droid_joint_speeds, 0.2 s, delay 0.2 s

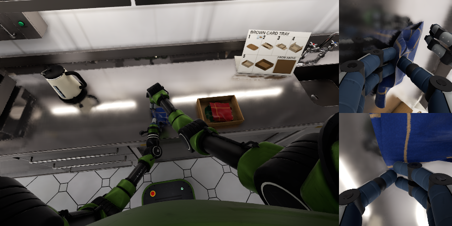R joints -22 30 49 -10 -46 -144, 638 25 37, -11 18 -98, -99 8 12, 0, tips 0 -7 144, 12 6 146, -12 6 146. L joints -38 -8 75 -122 -38 -45, 524 12 35, 74 -16 -65, 66 2 75, 0, tips 0 9 147, 12 -7 149, -12 -7 148. Torso joints 829. Base. Camera 99 -9 917, 48 -7 -88, -15 -99 0

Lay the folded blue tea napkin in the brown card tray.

[0.02, -0.44, 0.80, -0.13, -0.08, -0.02, 0.73, 0.000, 0.000, 0.000, 0.000, 0.000, 0.000, 0.000, 0.010, 0.001, 0.00, 0.00, 0.00, 0.00, 0.00, 0.00, 1.00, 0.000, 0.000, 0.000, 0.000, 0.000, 0.000, 0.000, 0.000, 0.000, 0.000, 0.000, 0.000, 0.00]
